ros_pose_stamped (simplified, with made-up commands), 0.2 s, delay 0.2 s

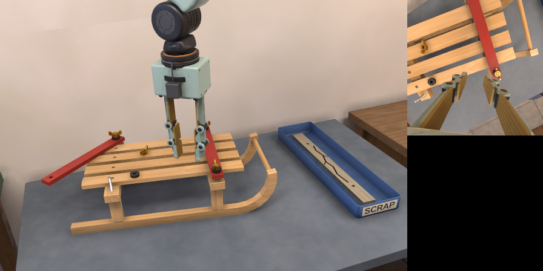R 689 260 227, 0 -1 -100, -84 -53 0, 48. Base. Camera -97 773 764, 72 -52 -47, -61 -79 -5
pose: {position: {x: 0.6893, y: 0.2595, z: 0.2266}, orientation: {x: 0.876, y: -0.482, z: 0.003, w: 0.003}}
gripper: {position: 0.0476}
base: {forward: 0.0000, left: 0.0000, turn_left: 0.000}

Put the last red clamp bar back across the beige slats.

pose: {position: {x: 0.7569, y: 0.3327, z: 0.2262}, orientation: {x: 0.860, y: -0.511, z: 0.001, w: -0.002}}
base: {forward: 0.0000, left: -0.0001, turn_left: 0.000}
